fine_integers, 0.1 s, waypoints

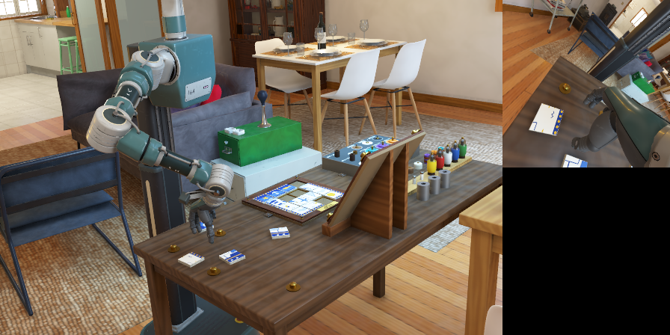R 319 -274 841, 0 1 -100, -93 38 0, 70, tips 15 4 124, 24 90 125, 6 89 125, -10 40 66, -22 40 60. Base. Camera 1354 -1438 1605, -55 76 -34, 82 56 -7
31919,-27431,84109,-17512,25999,81,7029,1482,412,12439,2383,8951,12544,600,8931,12542,-992,4044,6618,-2173,3950,5953,0,0,0

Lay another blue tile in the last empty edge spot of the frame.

31650,-32257,83480,-19224,24817,-29,6984,1487,407,12439,2380,9016,12542,693,8966,12540,-996,4037,6554,-2158,3952,5962,5,-11,-1
